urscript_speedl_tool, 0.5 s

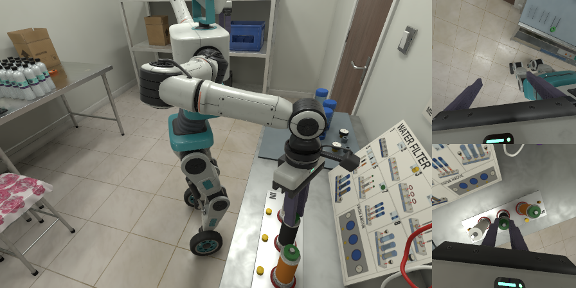R 174 468 337, 6 99 -8, -73 -1 -68, 29. L 37 257 1310, 0 100 0, 21 0 -98, 128. Base. Camera 633, -2 59 80, 100 3 0

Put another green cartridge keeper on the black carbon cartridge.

speedl(in_tool([0.000, 0.000, 0.000, 0.00, 0.00, 0.00]), a=5) # right
rq_move(166) # right
speedl(in_tool([0.000, 0.000, 0.000, 0.00, 0.00, 0.00]), a=5) # left
rq_move(0) # left
set_base([0.000, 0.000, 0.000])
